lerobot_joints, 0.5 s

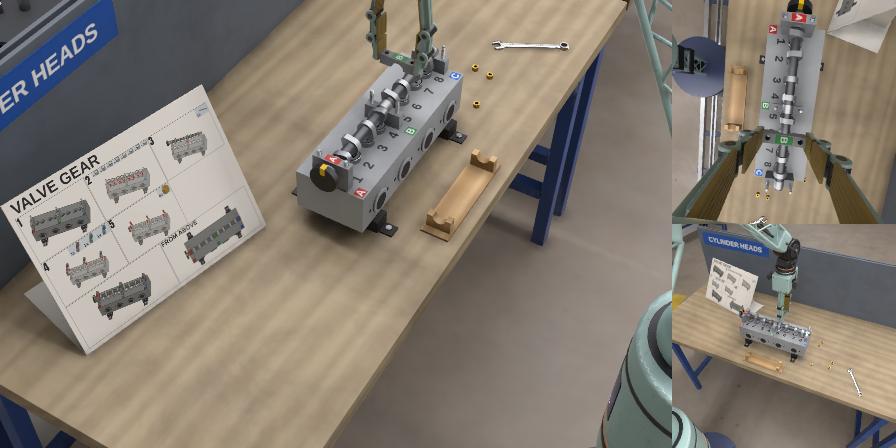R joints 19 28 100 -1 51 -107, 731 -244 256, 0 -1 -100, 100 -2 0, 73. Torso joints 120. Camera 59 1106 1438, 35 -58 -74, -86 -51 0
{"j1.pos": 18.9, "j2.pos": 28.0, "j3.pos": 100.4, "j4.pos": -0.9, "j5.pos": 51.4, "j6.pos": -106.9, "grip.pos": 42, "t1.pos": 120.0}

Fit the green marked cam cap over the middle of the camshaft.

{"j1.pos": 15.7, "j2.pos": 28.6, "j3.pos": 103.2, "j4.pos": -0.1, "j5.pos": 48.0, "j6.pos": -105.7, "grip.pos": 37, "t1.pos": 120.0}
